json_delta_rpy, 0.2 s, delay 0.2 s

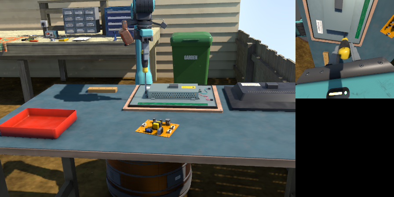R 489 72 1057, 0 -2 -100, 94 35 -1, 31. Base. Camera 1706 240 1296, -93 -12 -33, -12 99 -4

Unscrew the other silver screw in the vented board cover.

{"arm": {"position": {"x": 0.0, "y": -0.3, "z": -4.3}, "rotation": {"roll": 0.0, "pitch": -0.2, "yaw": 7.6}, "grip": 0.00}}
